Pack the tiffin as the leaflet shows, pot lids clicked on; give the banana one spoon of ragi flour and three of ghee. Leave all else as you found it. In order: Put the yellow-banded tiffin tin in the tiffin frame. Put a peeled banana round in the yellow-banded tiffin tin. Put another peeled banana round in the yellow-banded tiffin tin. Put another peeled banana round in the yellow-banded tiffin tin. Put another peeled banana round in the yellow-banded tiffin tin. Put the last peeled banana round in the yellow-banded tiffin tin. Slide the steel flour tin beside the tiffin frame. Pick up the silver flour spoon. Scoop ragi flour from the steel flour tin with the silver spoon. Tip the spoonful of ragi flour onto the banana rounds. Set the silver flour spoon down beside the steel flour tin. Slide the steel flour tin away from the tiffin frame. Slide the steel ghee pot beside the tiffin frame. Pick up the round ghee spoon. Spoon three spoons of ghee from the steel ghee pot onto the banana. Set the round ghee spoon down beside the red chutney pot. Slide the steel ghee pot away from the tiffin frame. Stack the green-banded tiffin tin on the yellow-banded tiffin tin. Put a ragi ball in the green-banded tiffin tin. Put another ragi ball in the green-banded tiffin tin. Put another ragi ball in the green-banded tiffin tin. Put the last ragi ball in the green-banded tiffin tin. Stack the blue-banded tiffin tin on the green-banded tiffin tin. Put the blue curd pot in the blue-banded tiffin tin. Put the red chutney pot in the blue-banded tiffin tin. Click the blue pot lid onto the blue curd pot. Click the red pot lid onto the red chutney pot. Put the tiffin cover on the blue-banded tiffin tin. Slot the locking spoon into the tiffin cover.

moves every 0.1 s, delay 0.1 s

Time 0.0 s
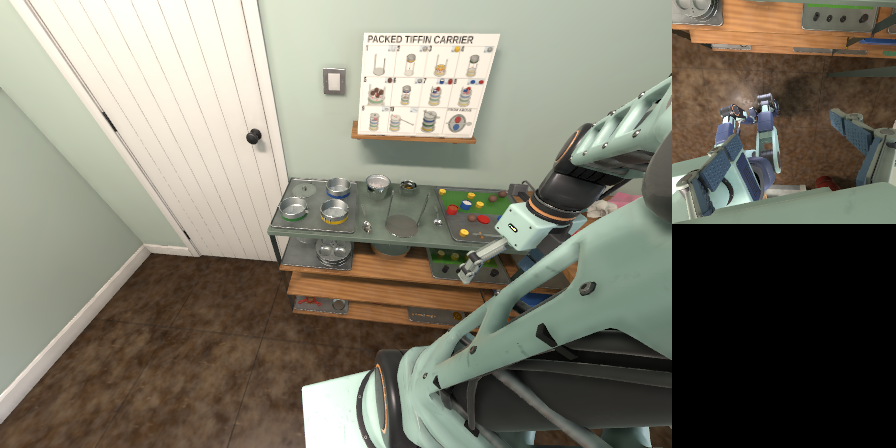C544 R587609319499600500598501520138e534504258 E489544

hold
R500497500
R500490500e500491499
R500482500e500482500
R500479500e500478501
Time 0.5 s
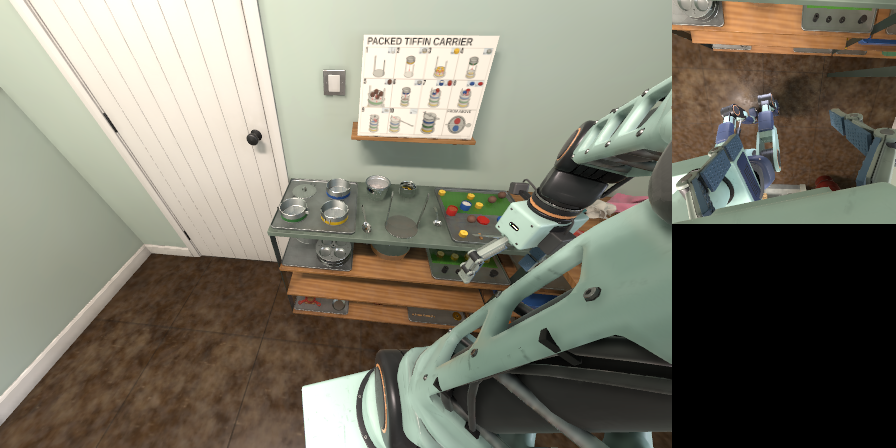C544 R587608319499600501598501520138e534505258 E489544

R500481500e500479502
R500486500e500483502
hold
R500499500
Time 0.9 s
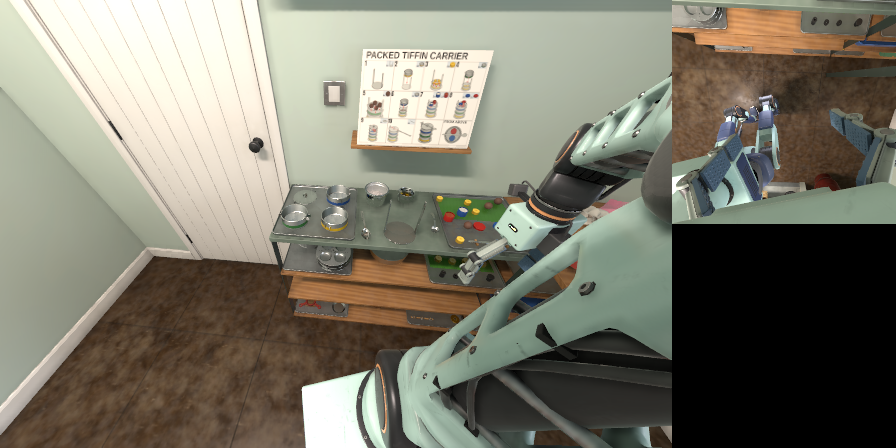C544 R587609319499600500598501520138e534504258 E489544

hold
hold
hold
hold
B504497499
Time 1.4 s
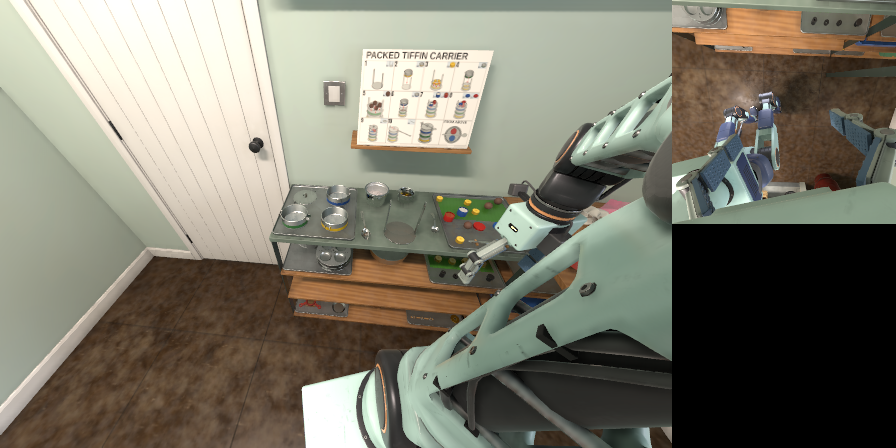C544 R587609319499600500598501520138e534504258 E489544

B510491499
B517485498
B522480497
B527475496
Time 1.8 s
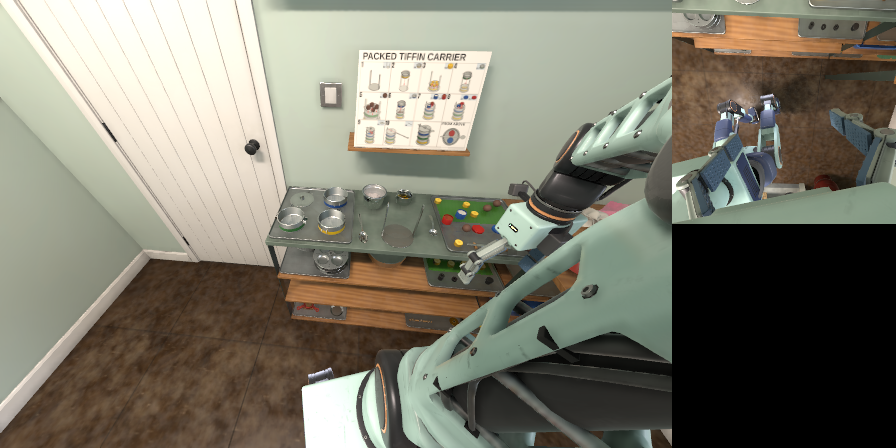C544 R587609319499600501598501520138e535504258 E489544

B532471495
B536468495
B538466495
B539465494
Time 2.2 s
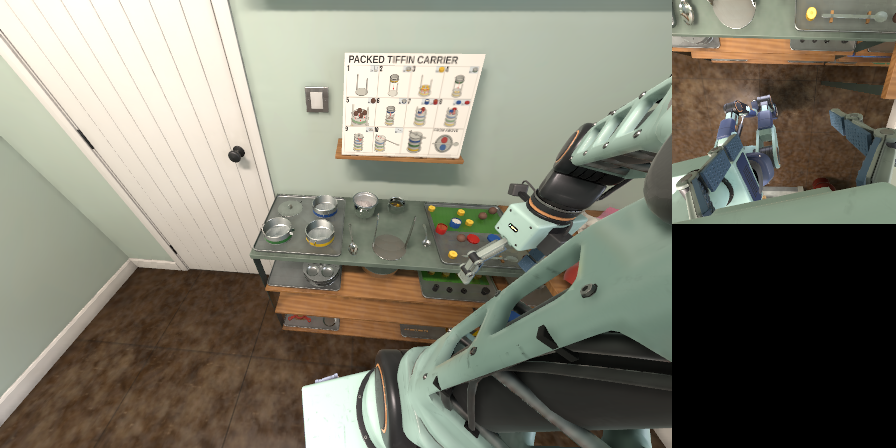C544 R587609319499600501598501520138e533504256 E489544

B540465494
B539465495
B537467495
B533470495
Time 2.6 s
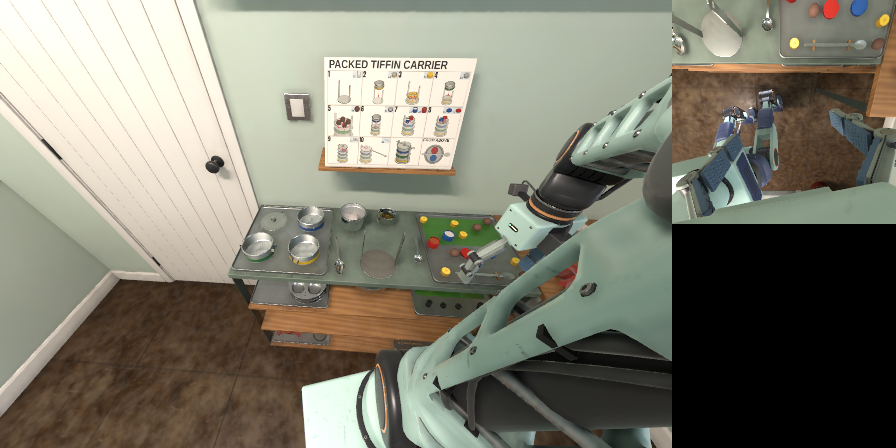C544 R587609319499600500598501520138e533504256 E489544

B530473496
B525477496
B521482497
B514487498
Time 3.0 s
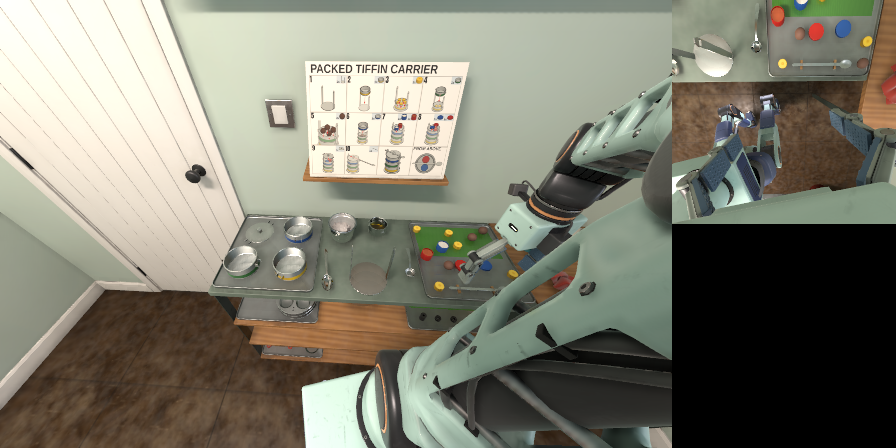C544 R587609319499600500598501520138e534504258 E489544

B508493499
hold
hold
hold
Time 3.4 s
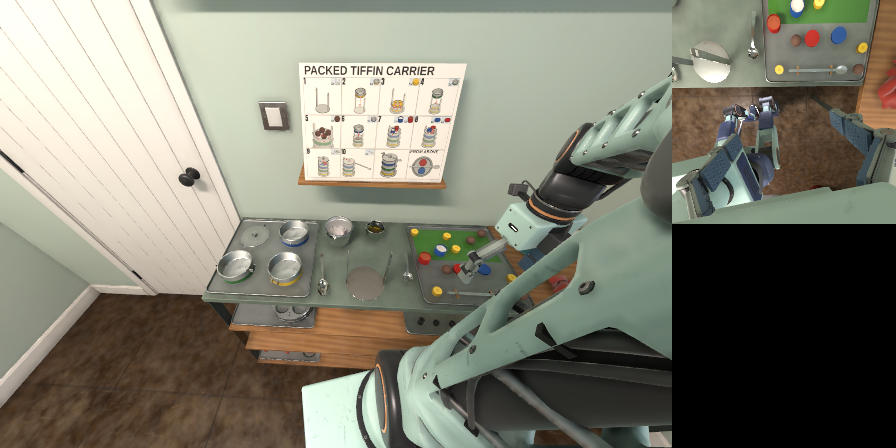C544 R587609319499600500598501520138e535504258 E489544

hold
hold
hold
E495502
E480509
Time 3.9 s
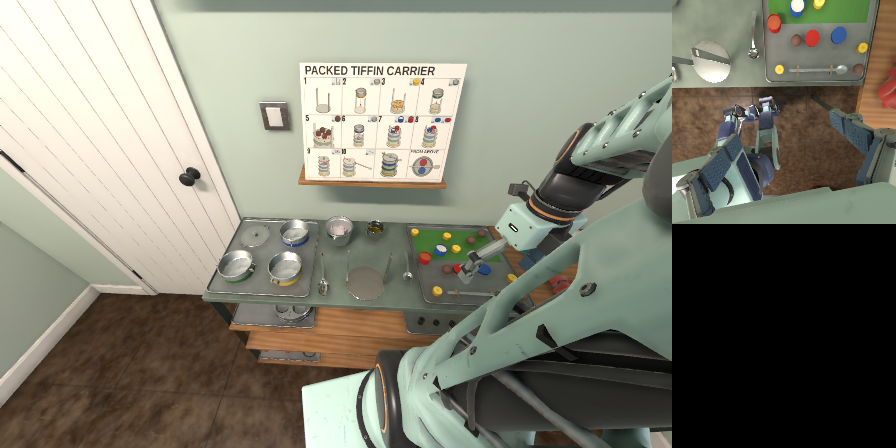C544 R587609319499600500598501520138e534504258 E489544

E466515
E464516
hold
hold
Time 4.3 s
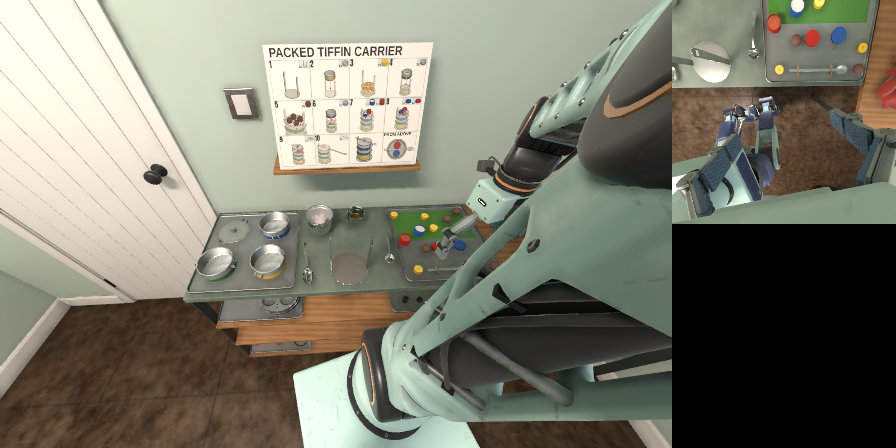C547 R575607329499600500595501532138e531503263 E481547

hold
hold
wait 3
R497500501
hold
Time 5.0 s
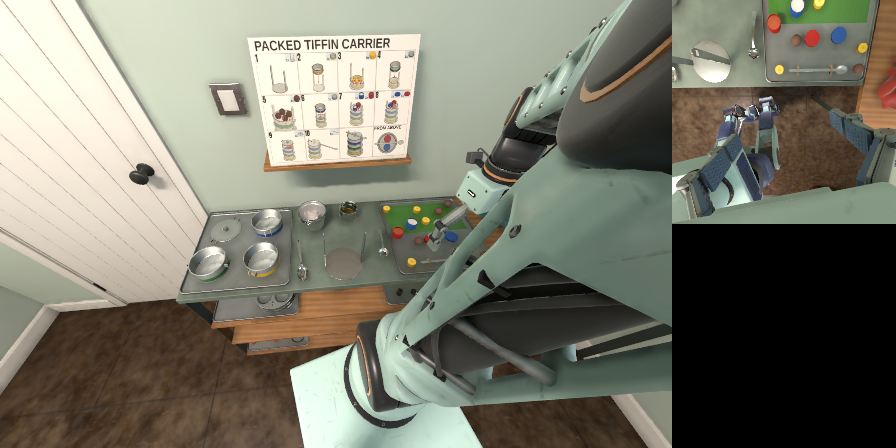C548 R573607331499600500594501534138e530503263 E480548

hold
hold
R495503510500501500500
R488505522500502500500
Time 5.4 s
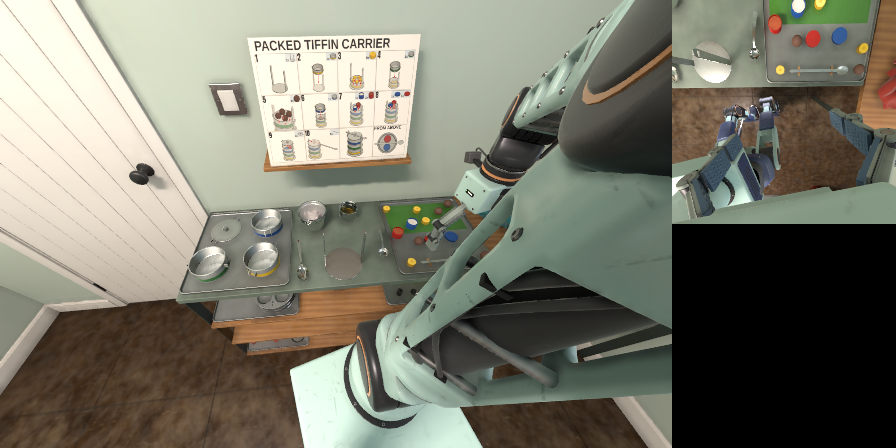C548 R571608333499600500594501533138e530503265 E480548

R479507534500502500500
R472508540500503500500
R465508539500504500500
R459508534501504500500
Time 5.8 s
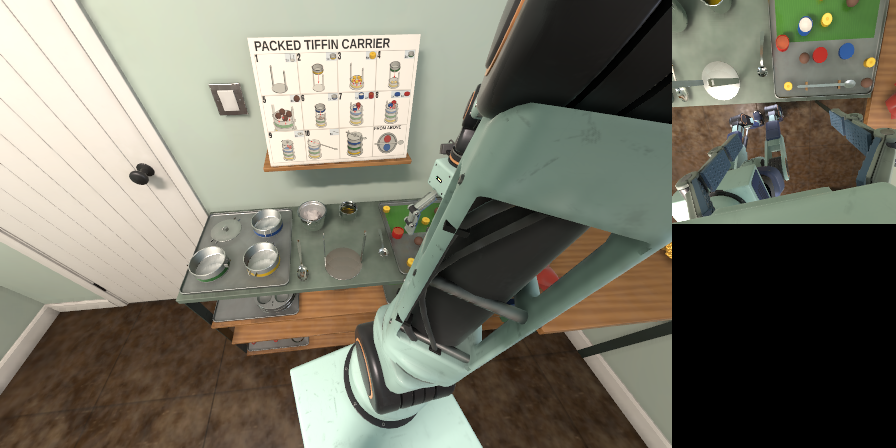C548 R562610347500600500596501529138e527503275 E480548

R453506525501504500500
R448505517501504500500
R446503509501504500500
R447502502501504501500
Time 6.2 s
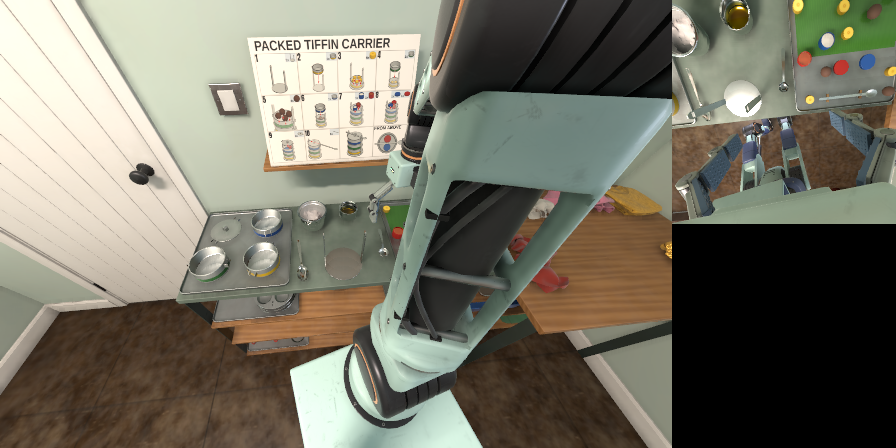C548 R541613357501600500597500523138e524503281 E480548

R446501498501504501500
R445501497500503501500
R446501496500503501500
R446501495500504501500
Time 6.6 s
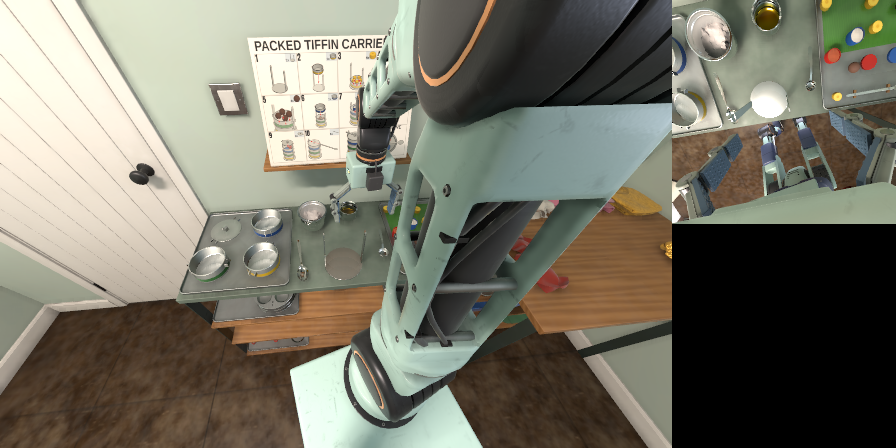C548 R515614356501600500599499517138e521503279 E480548

R445500495500504501500
R446500496500503501500
R448501496500503501500
R453501496500503501500
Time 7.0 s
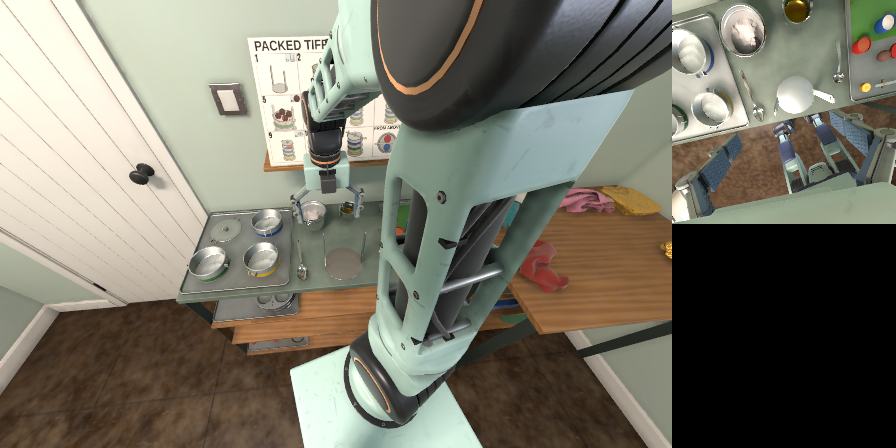C548 R494614355501600500599499512138e518503280 E480548

R463501497500502501500
R475501498500502501500
R488500499
hold
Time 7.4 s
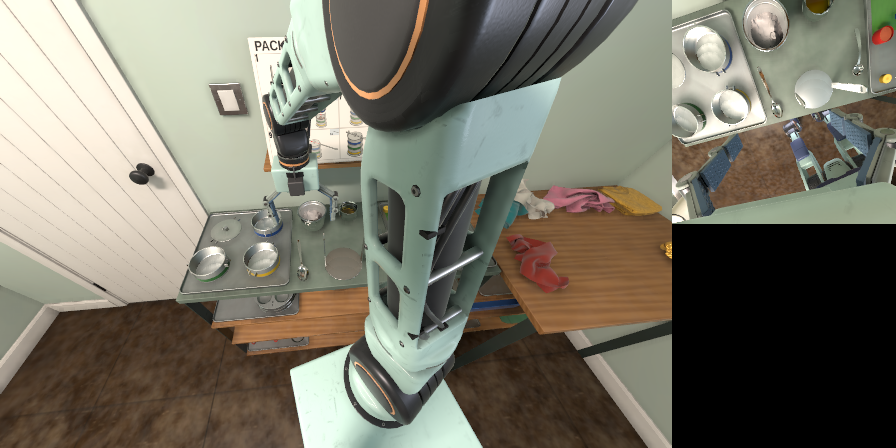C548 R480614353501600500600499508138e514504283 E480548

hold
hold
hold
R491508501500501500500
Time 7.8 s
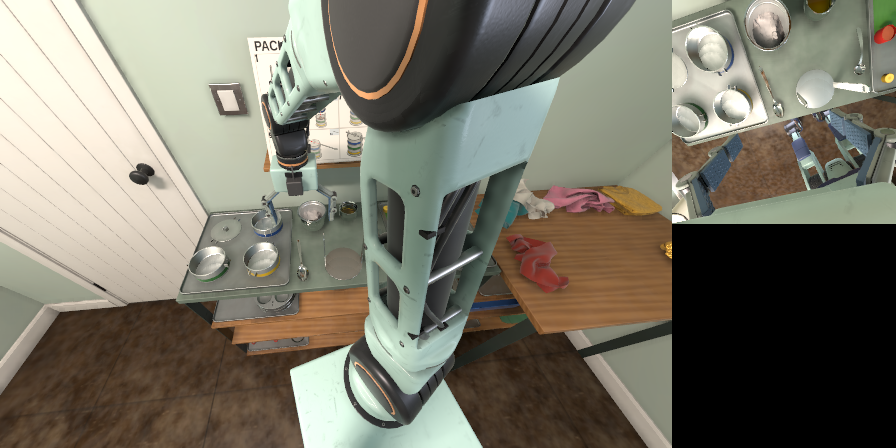C548 R480614353500600500600500508138e513504283 E480548

R480517502500502500500
R468526502500503500500
R461531502500504501500
R457534503500505501500
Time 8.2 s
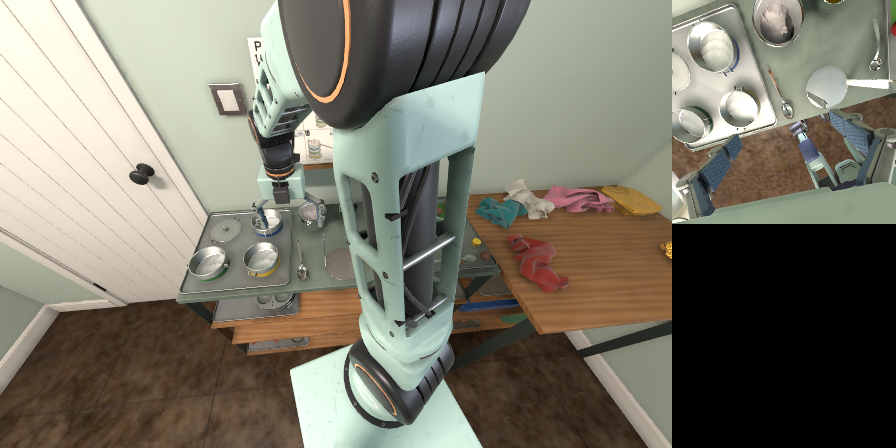C548 R469623354500600500600500505138e508506289 E480548

R457534504500505500500
R456535503501505500500
R458533502501505501500e465520515
R459532502501505502500
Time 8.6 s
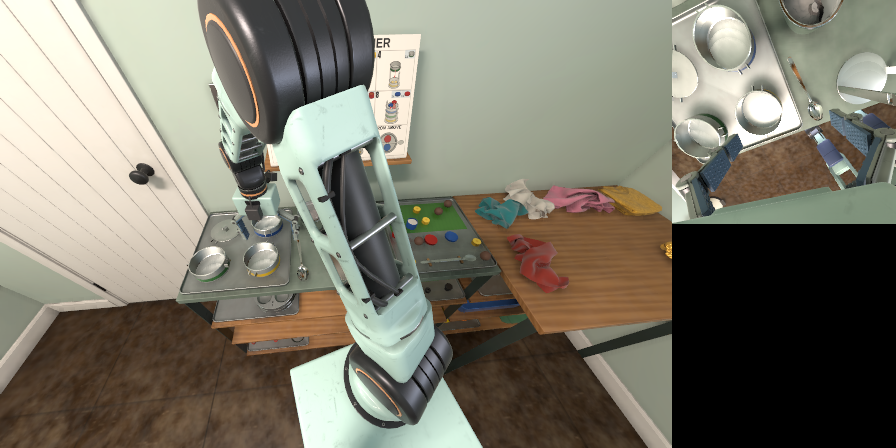C548 R451637356501600500600499497138e493513299 E480548

R463530503501504501500
R473525502
R486518501500501501500
R495509500
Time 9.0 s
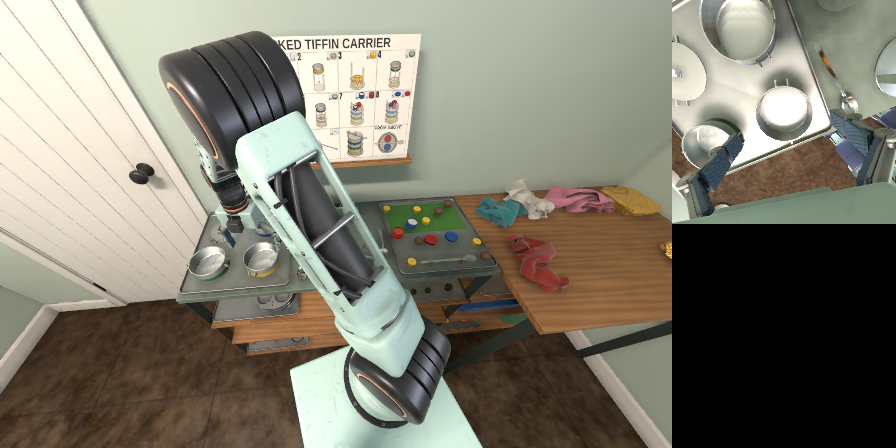C548 R437649357501600500600499492138e480523304 E480548

hold
R500500500
hold
hold
R502506500500505500500
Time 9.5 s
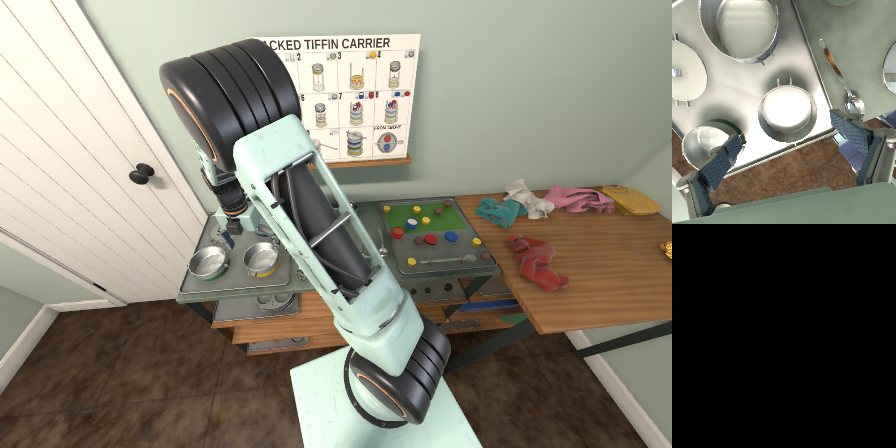C548 R436651357500600500600500491138e478524306 E480548

R504514501500510500500
R504523501500511500500
R503528500500510500500
R502527500500506500500
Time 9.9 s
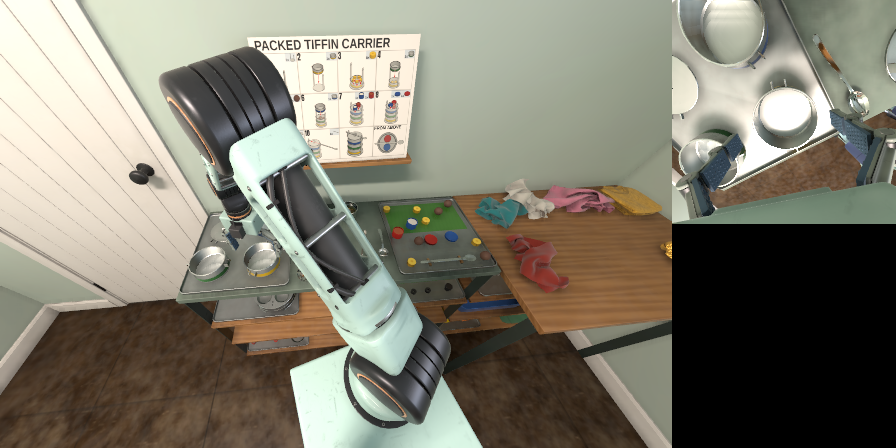C548 R438656357500600500598500480138e476526307 E480548

R500520500
R500510500
hold
hold
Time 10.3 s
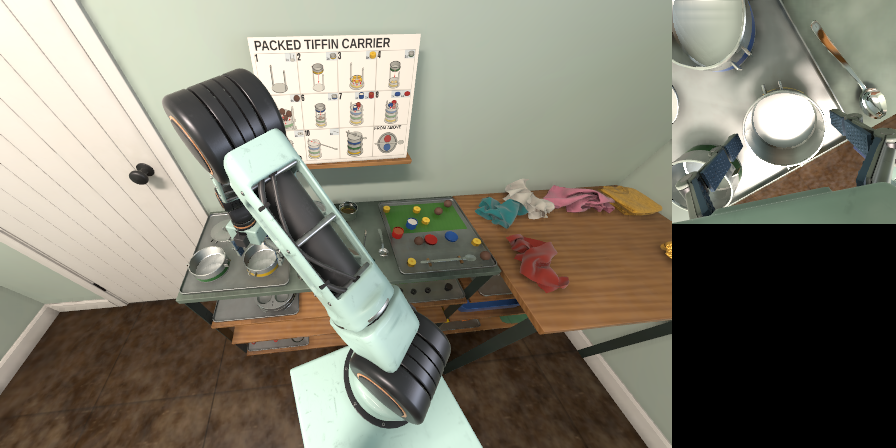C548 R438665357500600500597500475138e473531310 E480548

R500500500501500500469
hold
R500500500500500500500
hold
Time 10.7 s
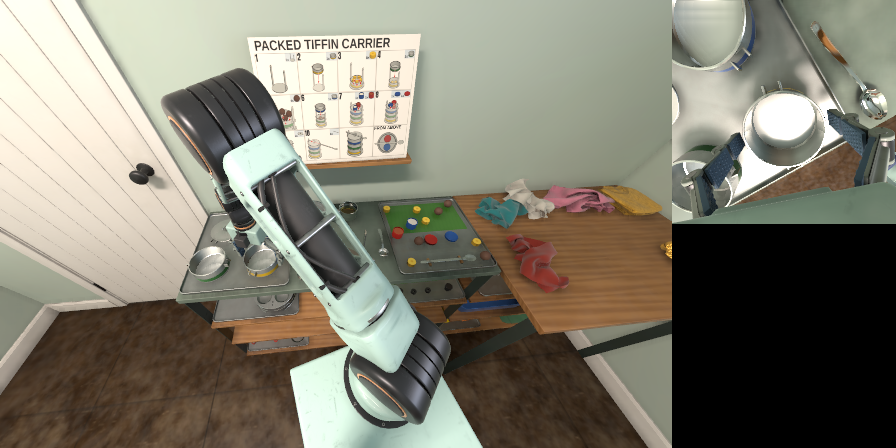C548 R438665357500600500597500475127e473530310 E480548

hold
hold
R500498500
R500488499500503500500
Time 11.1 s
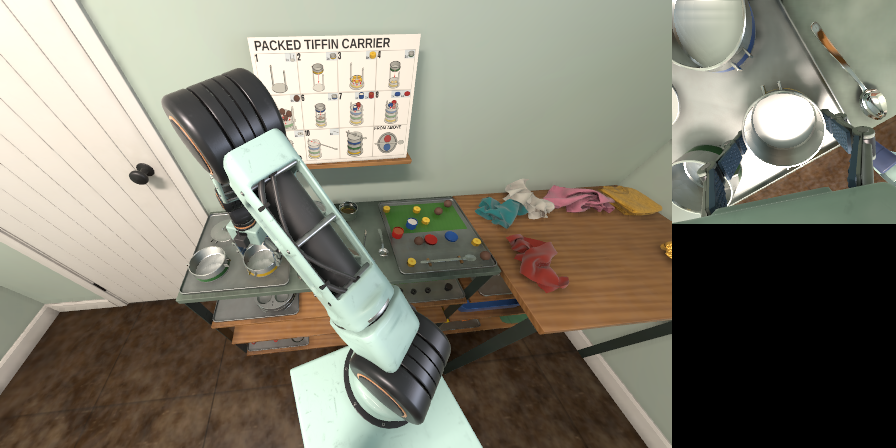C548 R438665357500600500597500475115e473530310 E480548

R500475500500506500500
R501462500500508500500
R503452500500511500500
R509449499500513500500
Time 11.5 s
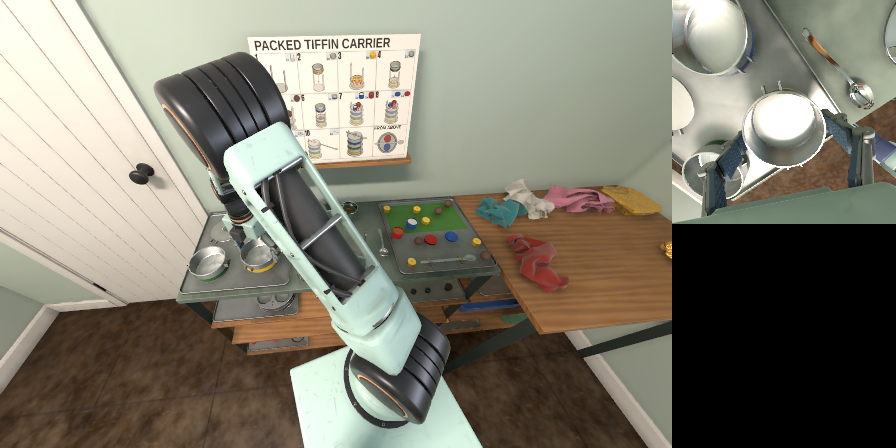C548 R438655357500600500595500467115e476525305 E480548

R515450499500515499500
R524455499499516499500
R531461498499517499500
R539467497500518500500
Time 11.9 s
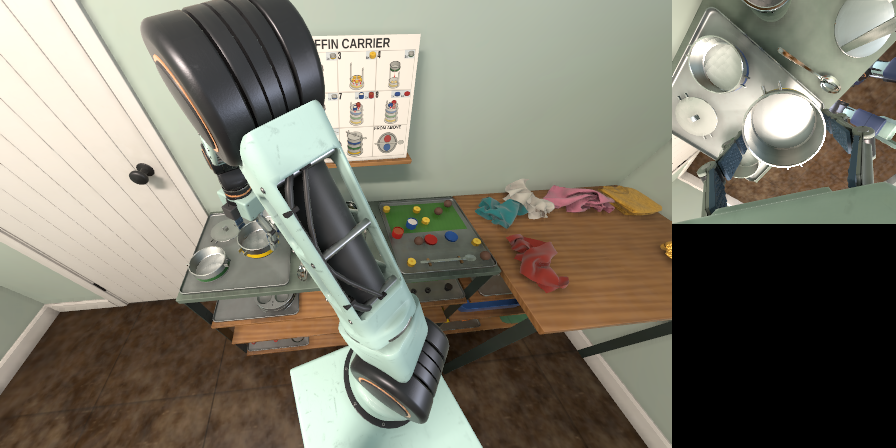C548 R445634356500600500585500447115e486515296 E480548

R545473496500518500500
R548481496500517499500
R549486496499517499500
R551488496499517499500
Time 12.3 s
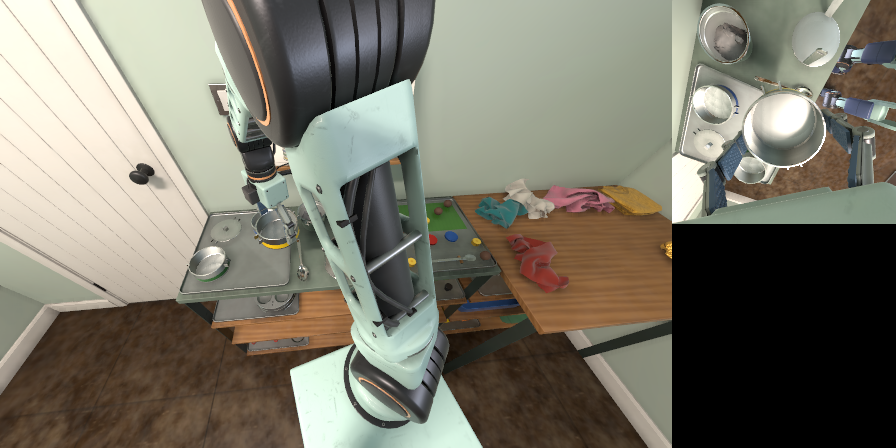C548 R463622355499600501568501427115e500508288 E480548

R551489496500516499500
R552489496500516499500
R551489496500516499500
R551489496500516499500
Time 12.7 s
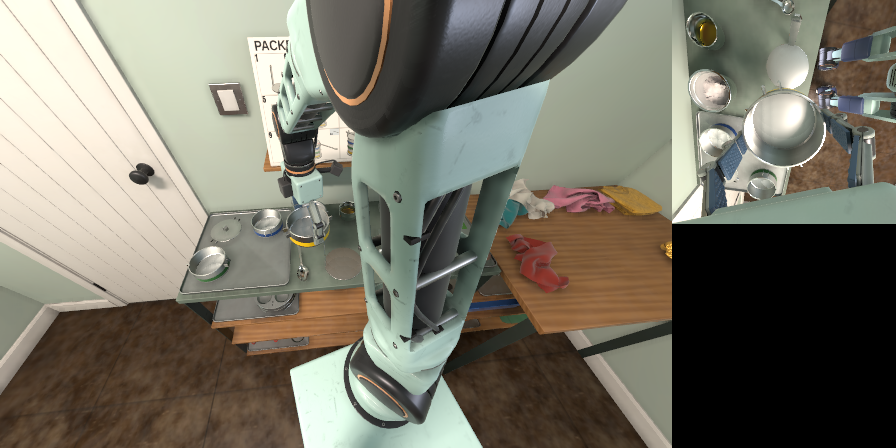C548 R485617352499600500547501412115e513504281 E480548

R551489496500517499500
R549492496499517499500
R544498497499516499500
R528507498500513499500
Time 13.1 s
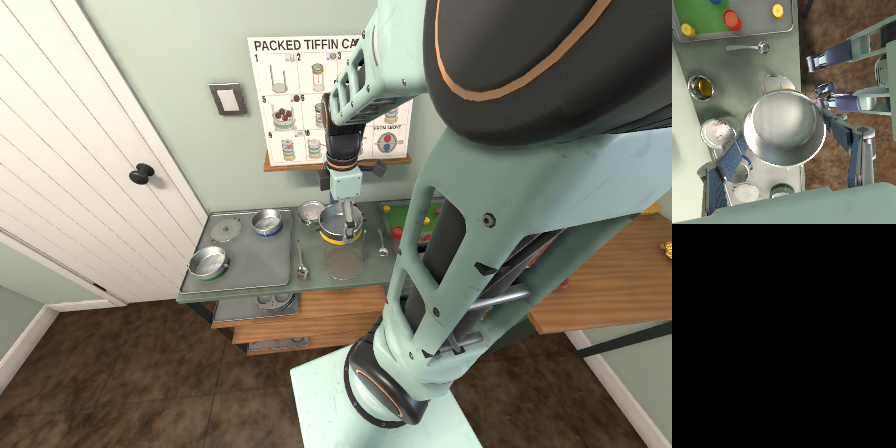C548 R507613351499600500524500403115e523503275 E480548

R513514499500509499500
R503511500500505499500
hold
hold
